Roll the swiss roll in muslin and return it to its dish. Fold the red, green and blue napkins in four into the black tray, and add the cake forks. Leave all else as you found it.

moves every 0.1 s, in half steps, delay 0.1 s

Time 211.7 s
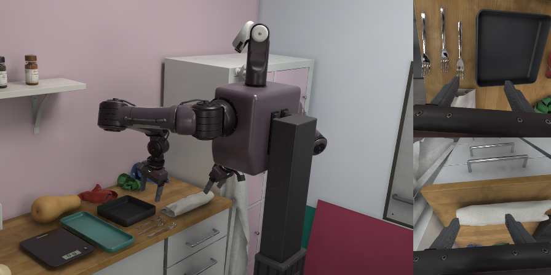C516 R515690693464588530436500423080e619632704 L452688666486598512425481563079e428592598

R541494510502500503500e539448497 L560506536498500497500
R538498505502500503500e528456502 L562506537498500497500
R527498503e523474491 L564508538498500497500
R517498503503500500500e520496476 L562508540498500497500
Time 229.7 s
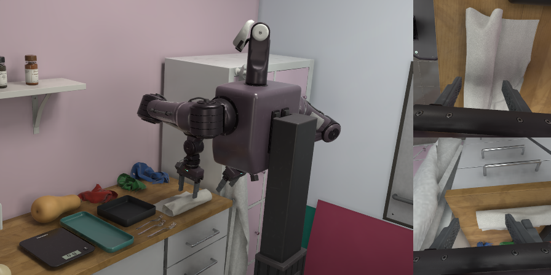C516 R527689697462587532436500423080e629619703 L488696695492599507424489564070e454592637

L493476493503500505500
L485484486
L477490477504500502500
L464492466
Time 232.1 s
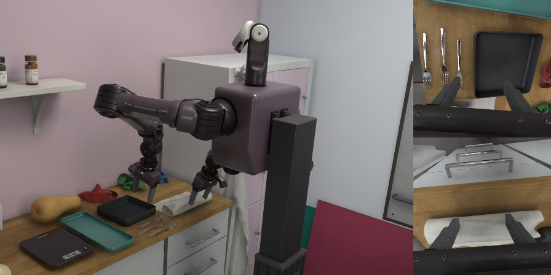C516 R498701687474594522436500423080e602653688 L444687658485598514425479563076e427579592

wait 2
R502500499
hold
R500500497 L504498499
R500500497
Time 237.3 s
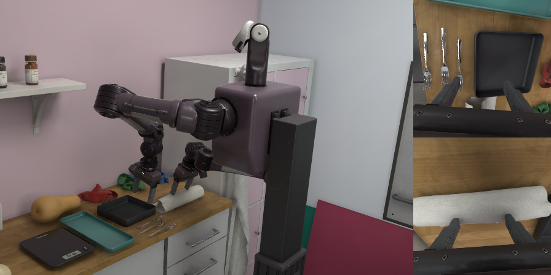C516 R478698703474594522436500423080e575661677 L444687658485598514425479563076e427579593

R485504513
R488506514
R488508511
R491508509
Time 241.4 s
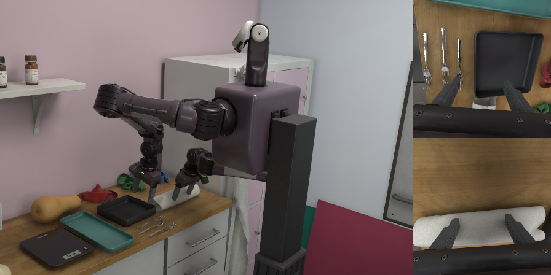C516 R481703701474594522436500423080e577661671 L444687658485598514425479563076e427579593

R493492507
R493492507
R491492509
R490492510
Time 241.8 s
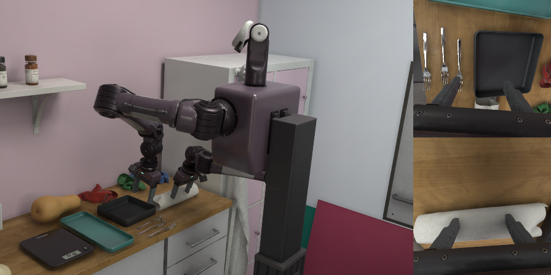C516 R479702703474594522436500423080e575661672 L444687658485598514425479563076e427579593

R488492511
R488492511
R486492512
R485494513
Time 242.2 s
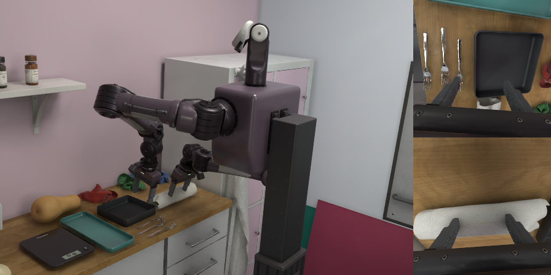C516 R475700706474594522436500423080e571661673 L444687658485598514425479563076e427579593

R485494513
R483494514
R484496516
R484496516
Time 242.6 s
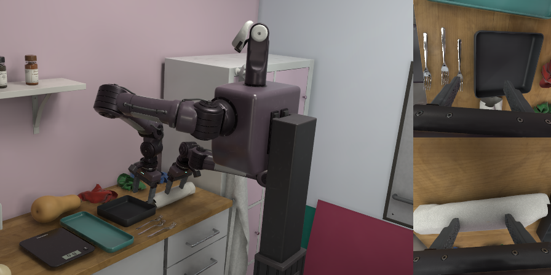C516 R472699708474594522436500423080e567661673 L444687658485598514425479563076e427579593

R484496516
R484496516
R484496516
R484498516
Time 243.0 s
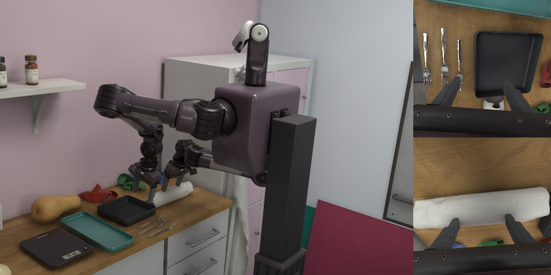C516 R467698712474594522436500423080e562660674 L444687658485598514425479563076e427579593

R484498516
R486500515
R486502512
R489502512
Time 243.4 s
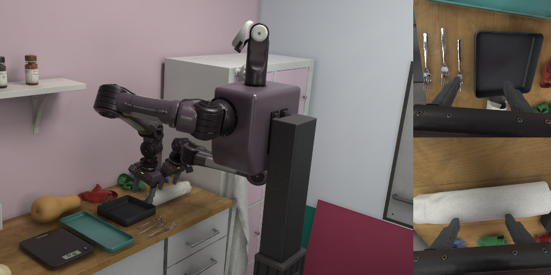C516 R463697715474594522436500423080e558660674 L444687658485598514425479563076e427579593

R491504511
R490504510
R491504509
R493504507
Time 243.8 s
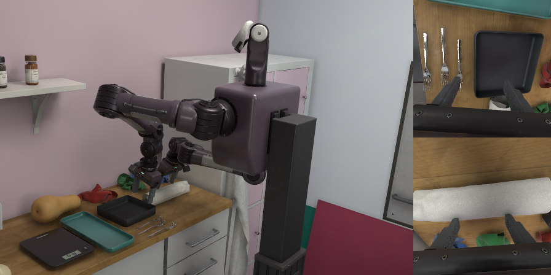C516 R460698718474594522436500423080e555659674 L444687658485598514425479563076e427579593

R496504505
R500504503
hold
hold
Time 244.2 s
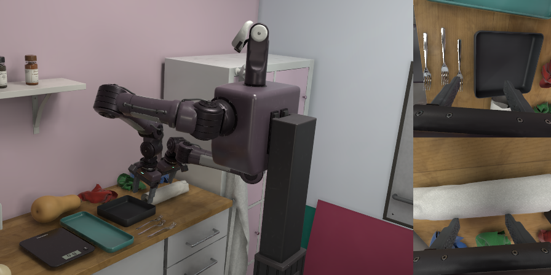C516 R459698720474594522436500423080e553658674 L444687658485598514425479563076e427579593

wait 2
R504500499
R506498498
R503494498
R503492498
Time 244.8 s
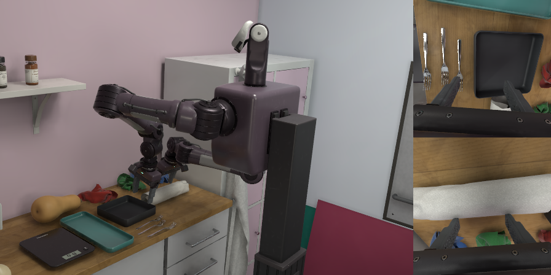C516 R459698719474594522436500423080e553658674 L444687658485598514425479563076e427579593

R504488499
R508482501501500502500
R512474504504500502500
R520468503504500502500
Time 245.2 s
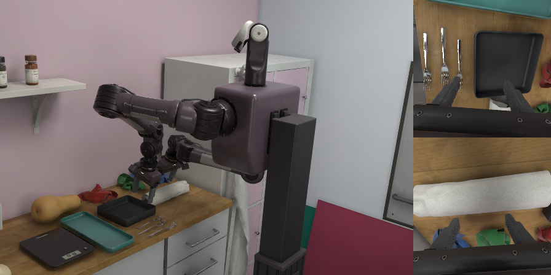C516 R460695720473594523436500423080e554658675 L444687658485598514425479563076e427579593

R525464504503500505500
R531468505505500507500
R533474506505500507500
R535482505503500505500
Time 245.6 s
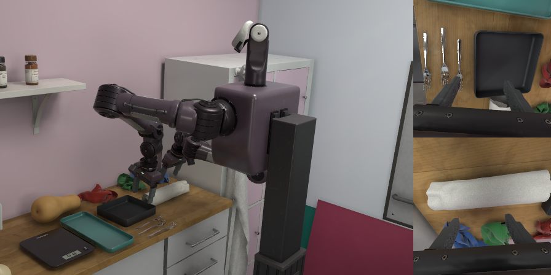C516 R465688721470592526436501423080e560659679 L444687658485598514425479563076e427579593

R541490503502500503500
R553492502504500502500
R562492501505500504500 L503498500
R568494499503500505500 L506498508
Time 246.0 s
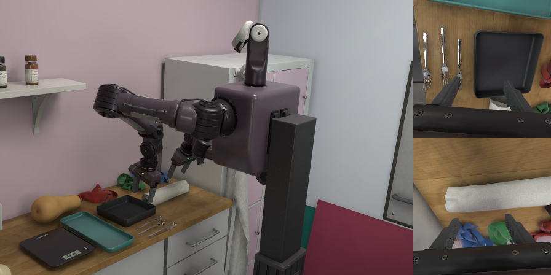C516 R475686722467590528436501423080e569661678 L444687658485598514425479563076e427579593

R572496498503500505500 L509500516
R572496498 L513502530
R572496498504500502500e540496445 L517502542e512504548
R569496498502500503500e531494429 L522504556e517504559
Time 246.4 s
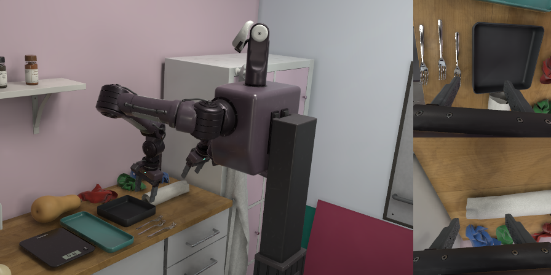C516 R492684721464588531436501423080e585661665 L447688664485598514425480563076e429579599

R563498495502500503500e524490422 L523504564e522510566
R555498495 L528504571e528516571
R548498496501502502500 L530506577e532518570
R535500498 L532506580e538520571
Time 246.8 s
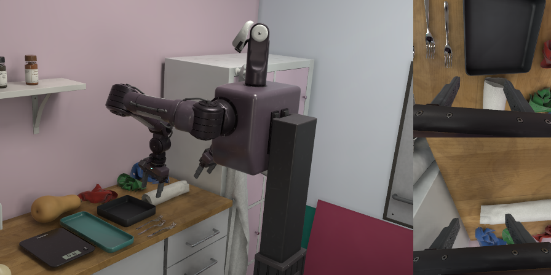C516 R503684721462587532436500423080e589659652 L451689678485598513425480563076e433581611

R522500499503500500500 L531506583e543516568
R512500499 L530506581
R504498499500500500500 L530506577
R500498497 L529504573
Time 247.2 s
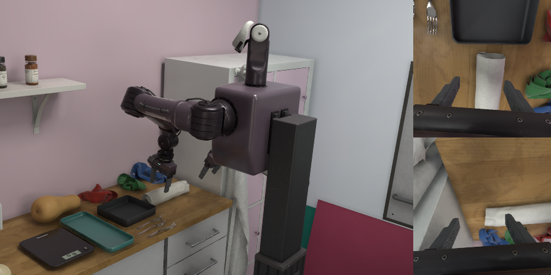C516 R508684721462587532436501423080e588657642 L458691696485598513425480563076e442585626

L527504566
L522502556
R500498497 L517502545
L512500531
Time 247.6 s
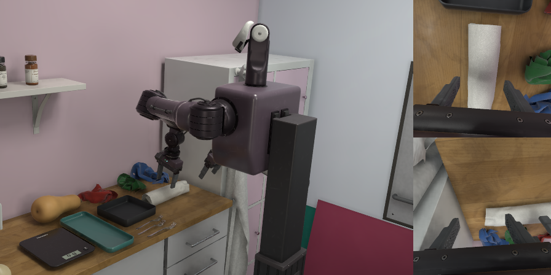C516 R508684721462587532436500423080e589657643 L463692711485598513425480563076e454590637

L507500517
L503500505
hold
hold
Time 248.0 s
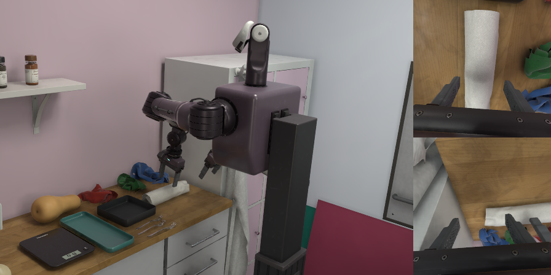C516 R508684721462587532436500423080e589657643 L465692715484598513425480563076e459591641

hold
hold
R500498497 L498498497
hold
R499498496
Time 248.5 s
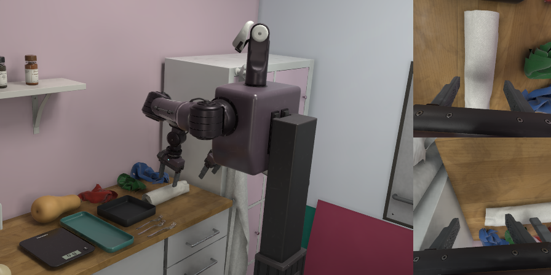C516 R508684721462587532436500423080e588657643 L464692715484598514425479563076e458591641

hold
R500498497
L499498496500500500497
hold
R500498497
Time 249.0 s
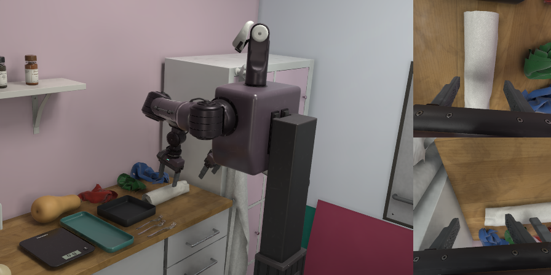C516 R508684721462587532436500423080e589657643 L464692715484598513425479563076e458591641

L500498497501500502497
hold
hold
L500498497500500500497
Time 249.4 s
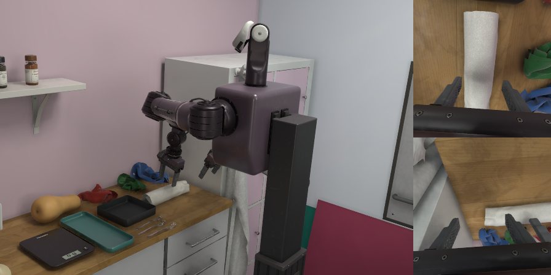C516 R507684721462587532436500423080e589657643 L464692715484598514425479563070e458591641

hold
L500498497502500499497
hold
hold
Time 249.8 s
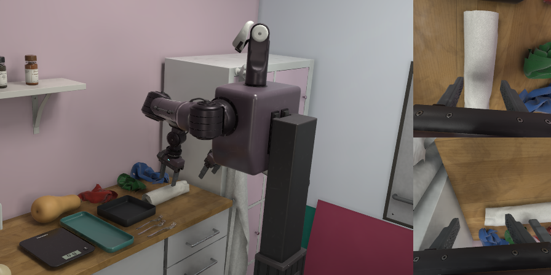C516 R508684721462587532436500423080e589657643 L464692715484598514425479563064e458591640

hold
L499498496500500500497
hold
L500498497500500500497
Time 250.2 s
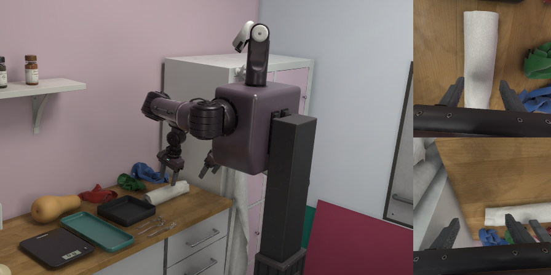C516 R508684721462587532436500423080e589657643 L464692715484598514425479563061e458591640

hold
hold
hold
L502500496500500500497
hold
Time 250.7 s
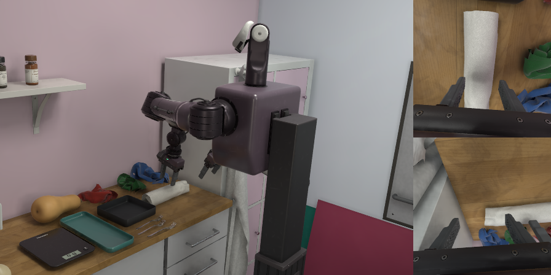C516 R508684721462587532436500423080e589657643 L464692715484598514425479563058e458591641

L499498496500500500497
hold
hold
L500498497
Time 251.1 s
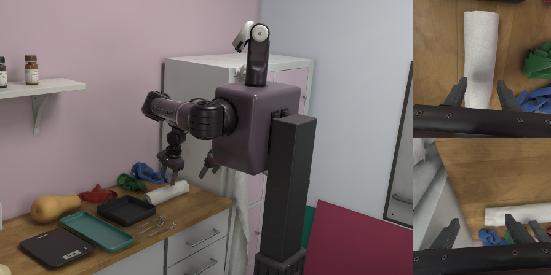C516 R508684721462587532436500423080e589657643 L464692715484598514425479563052e458591641

L500498497500500500497
hold
L500498497500500500497
hold
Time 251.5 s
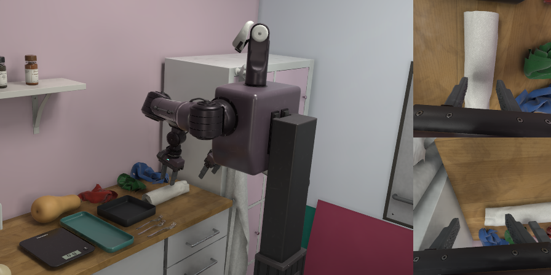C516 R508684721462587532436500423080e589657643 L464692715484598514425479563046e458591641

L500498497500500500497
hold
L500498497500500500497
hold
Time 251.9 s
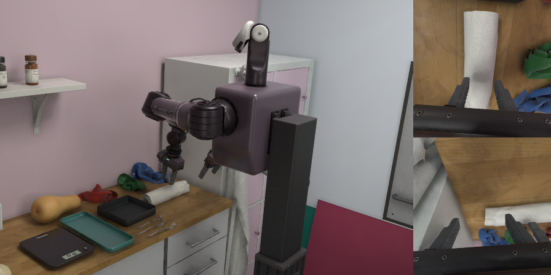C516 R507684721462587532436500423080e589657643 L464692715484598513425479563040e458591641

L502500496500500500497
hold
L499498496
hold
hold
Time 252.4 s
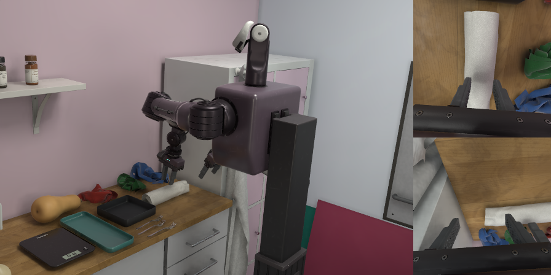C516 R507684721462587532436500423080e589657643 L464692715484598513425480563037e458591641

hold
L500502497500500500497
L500506497499500498500
L502512499498500497500
L502516499497500495500
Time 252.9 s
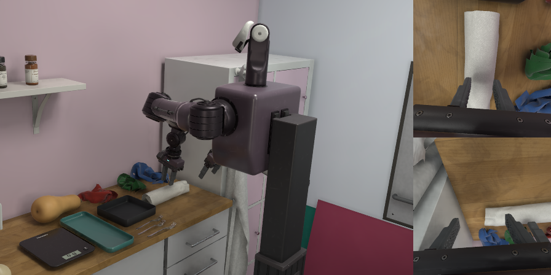C516 R508684721462587532436500423080e589657643 L464693715485598513425481563035e459592641

L502520499497500495500
L502520496495500493500
L500518497497500495500
L500518497497500495500
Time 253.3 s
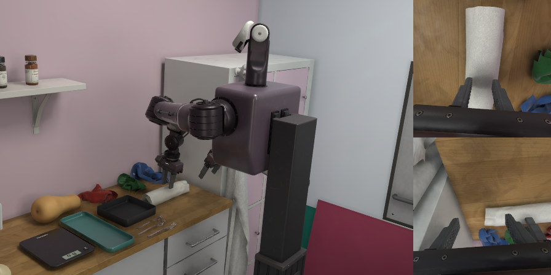C516 R508684721462587532436500423080e589657643 L464698715490599509424486564034e461596642

L500512497498500497500
L500508497498500497500
hold
L505506494499500498500
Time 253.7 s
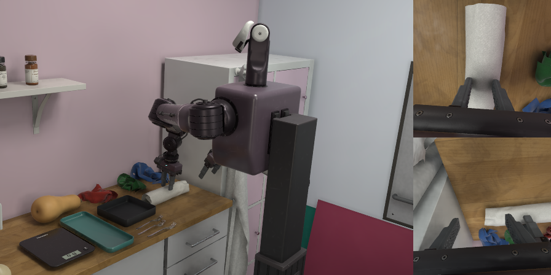C516 R508684721462587532436500423080e589657643 L464700716492599508424489564035e464598644

hold
hold
L504500492
L504492492
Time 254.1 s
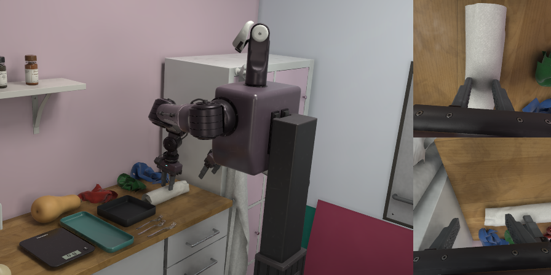C516 R507684721462587532436500423080e589657643 L464700715491599508424488564035e464598644

L502484496e501486502
L500480497500500500514
L502486496
L501492494500500500527
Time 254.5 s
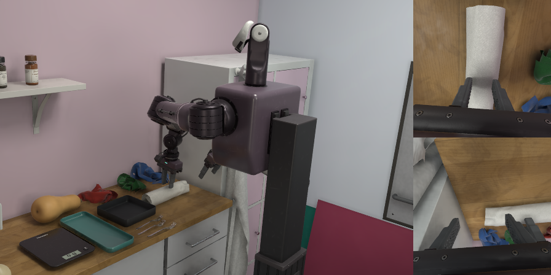C516 R508684721462587532436500423080e589657643 L464697715492599507424489564034e463595643

hold
hold
hold
hold
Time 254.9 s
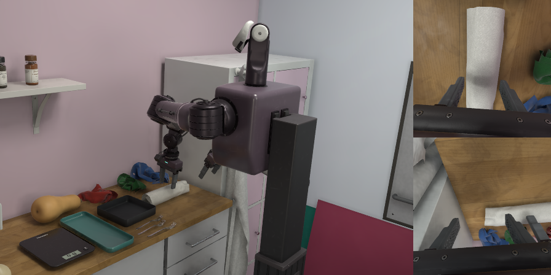C516 R507684721462587532436500423080e589657643 L464697715492599507424489564061e463595643

L502498496e499516496
Le497534492
Le498540490
Le500542490
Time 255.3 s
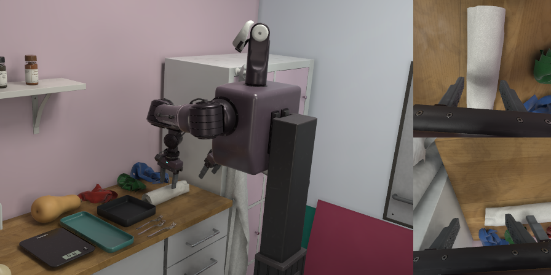C516 R508684721462587532436500423080e589657643 L465696715492599507424489564061e462598642

Le503536493
Le505534494
Le505532494
Le507534493
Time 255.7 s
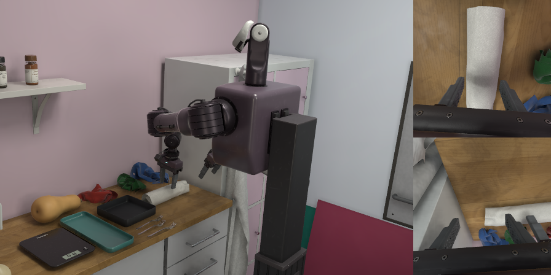C516 R508684721462587532436500423080e589657643 L465696715492599507424489564061e462606640

L500498497e510536493
Le511534492
Le511532492
Le513530494
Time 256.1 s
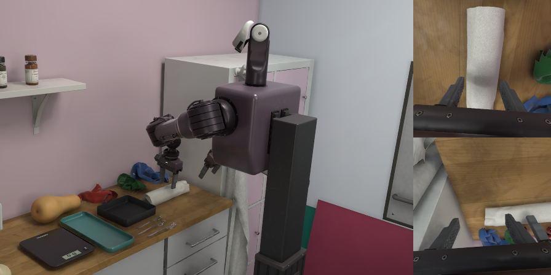C516 R507684721462587532436500423080e589657643 L465696715492599507424489564061e463614638

Le514530492
Le516530491
Le516530491
Le519532492
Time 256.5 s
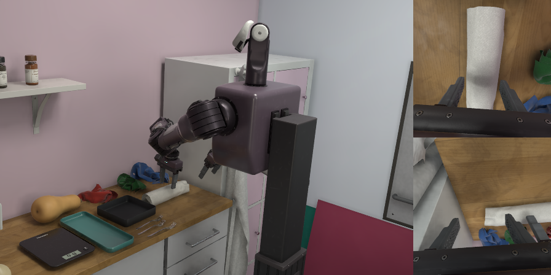C516 R508684721462587532436500423080e588657643 L465697715492599507424489564061e466621636

Le520532491
Le522530489
L500498497500500500513e519528489
Le511516495
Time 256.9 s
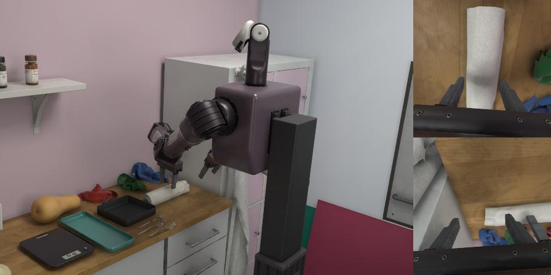C516 R507684721462587532436500423080e588657643 L465697715492599507424490564061e470628633

L500498497
hold
hold
hold
hold
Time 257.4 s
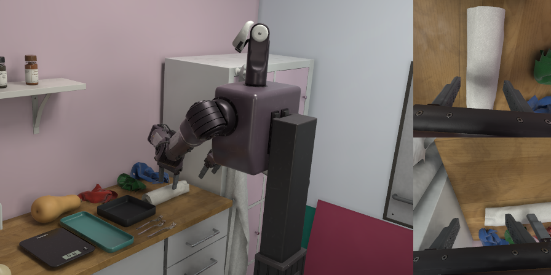C516 R507684721462587532436500423080e589657643 L465697715492599507424490564074e472631633

L499502496
L499508496
L500514497
L499520498
L499524498
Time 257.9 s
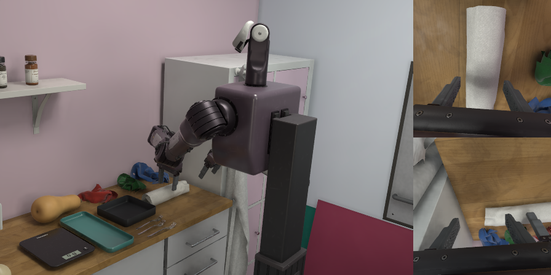C516 R507684721462587532436500423080e589657643 L464699715492599507424490564074e472631632

L499526498
L499526498
L497526500
L497524500
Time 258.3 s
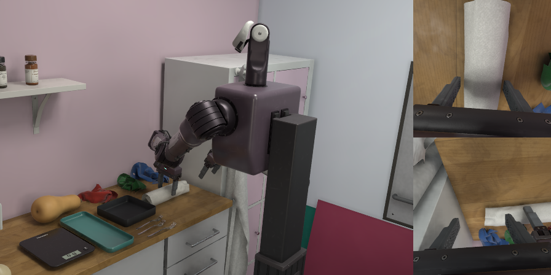C516 R507684721462587532436500423080e589657643 L464705716492599507424490564074e472631632

L500520500
L502514499
L500508497
hold
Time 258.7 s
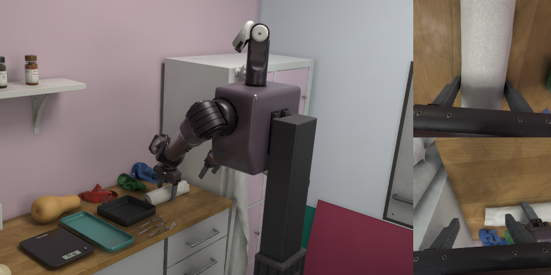C516 R507684721462587532436500423080e589657643 L463710716492599507424490564074e472631632

hold
L500498497500500500497
hold
hold
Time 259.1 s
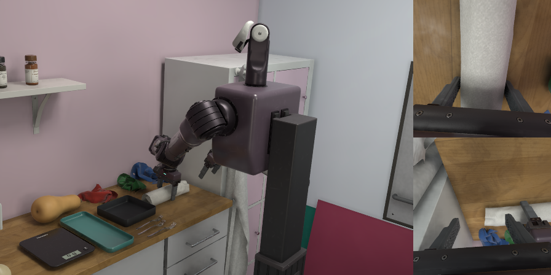C516 R507684721462587532436500423080e589657643 L463710716492599507424490564074e472631632

hold
hold
L501498494500500500497
hold
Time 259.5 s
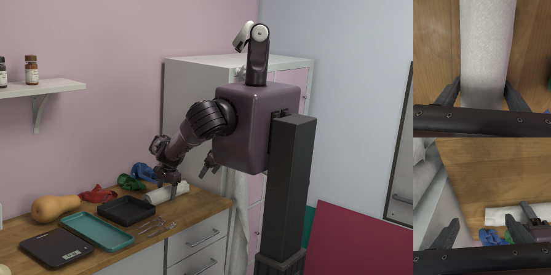C516 R507684721462587532436500423080e589657643 L463710716492599507424490564068e472631633

L500498497502500499497
hold
L499498496500500500497
hold
